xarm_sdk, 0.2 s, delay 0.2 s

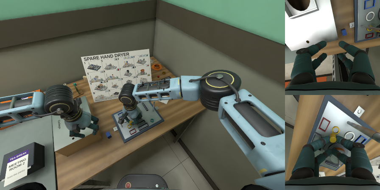R 422 59 888, -1 -1 -100, 48 88 -1, 10, tips 19 -12 131, 19 14 131, -19 4 128, -19 -7 128. L 321 242 981, 0 0 -100, 27 -96 0, 29, tips 19 23 131, 19 -22 131, -19 -23 131, -19 23 131. Base. Camera 130 3 1462, 63 0 -77, 1 -100 0
right.set_servo_cartesian([421.8, 59.3, 888.3, -179.2, 0.1, 151.1])
right.set_gripper_position(76)
right.move_thumb(18.6, -11.9, 130.5)
right.move_index(18.6, 14.3, 130.7)
right.move_middle(-18.6, 3.9, 128.0)
right.move_ring(-18.6, -7.4, 128.2)
left.set_servo_cartesian([320.7, 241.6, 981.3, -179.9, 0.3, 15.4])
left.set_gripper_position(219)
left.move_thumb(18.6, 22.5, 131.1)
left.move_index(18.6, -22.5, 130.8)
left.move_middle(-18.6, -23.0, 130.9)
left.move_ring(-18.6, 23.1, 131.0)
base.move(0.0, 0.0, 0.0)

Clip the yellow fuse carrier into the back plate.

right.set_servo_cartesian([419.0, 71.1, 872.0, -179.7, 0.1, 150.1])
right.set_gripper_position(0)
right.move_thumb(18.6, 0.9, 125.6)
right.move_index(18.6, -5.8, 121.7)
right.move_middle(-18.6, -7.8, 121.7)
right.move_ring(-18.6, 3.3, 122.6)
left.set_servo_cartesian([320.8, 240.8, 981.5, -180.0, 0.3, 15.4])
left.set_gripper_position(218)
left.move_index(18.6, -22.4, 130.8)
left.move_middle(-18.6, -23.2, 130.5)
left.move_ring(-18.6, 23.1, 130.5)
base.move(-0.1, 0.1, 0.0)
